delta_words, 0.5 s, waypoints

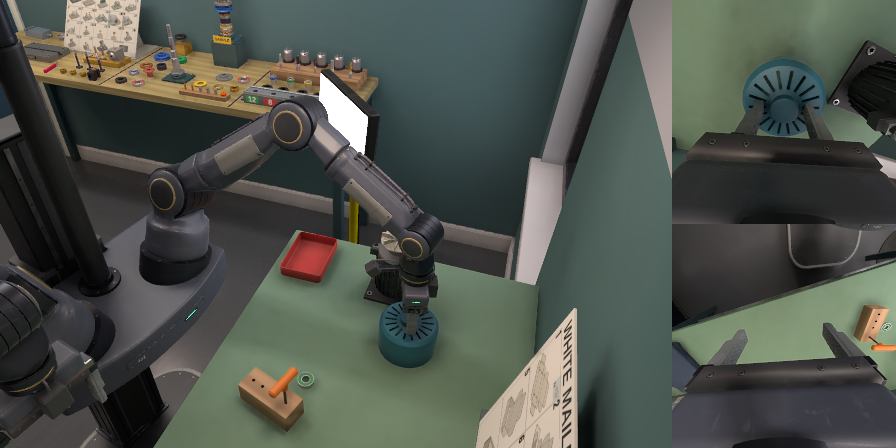R -381 669 380, 0 100 0, 52 0 85, 110. L 156 839 725, 0 100 0, 6 0 100, 58. Camera 1751, 0 63 78, 100 0 0

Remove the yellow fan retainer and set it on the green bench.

R right 0 L left 1 up 34 away 6 close 20
